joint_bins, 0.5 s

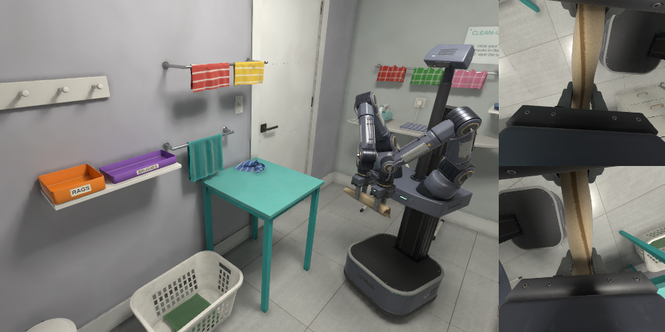R joints -22 44 7 104 -32 47 -36, 413 -21 83, -1 0 -100, 100 -2 -1, 31. L joints -10 38 10 110 -37 45 -44, 417 98 82, 0 0 -100, -100 2 0, 30. Torso joints 442. Base. Camera 1497 828 796, -42 -81 -40, -89 46 1

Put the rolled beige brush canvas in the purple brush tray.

128 128 128 128 128 128 128 63 128 128 128 128 128 128 128 61 128 139 140 120
